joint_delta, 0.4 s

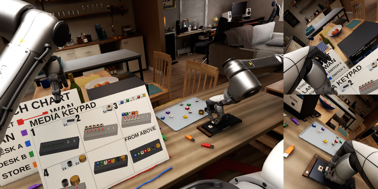R joints 80 56 -58 132 -118 96 -93, 479 -106 51, 0 0 -100, 100 2 0, 2, tips 16 37 134, 17 62 136, 7 49 68, -11 47 60. L joints 62 91 -13 111 92 -100 38, 534 453 333, 0 0 -100, -100 0 0, 104, tips 9 10 133, 25 -112 135, 7 -113 135, -11 -113 131. Torso joints 540. Base. Camera -8 359 516, 86 -26 -43, -34 -93 -13

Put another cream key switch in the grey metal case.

R494499496501492497501498t500509498i501493497m500500500r500499500 B500500500
